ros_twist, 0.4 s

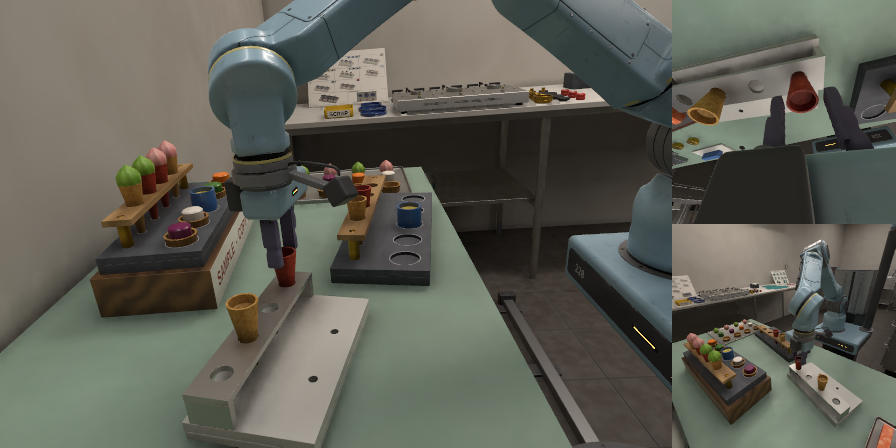R 634 155 960, -1 0 -100, -21 -98 0, 40. Base. Camera 531 637 1186, 6 -93 -37, -100 -3 -8

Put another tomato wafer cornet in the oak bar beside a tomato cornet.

twist: {linear: {x: 0.000, y: -0.006, z: -0.039}, angular: {x: 0.00, y: 0.00, z: -0.02}}
gripper: {position: 0.040}
cmd_vel: {linear: {x: 0.000, y: 0.000}, angular: {z: 0.000}}
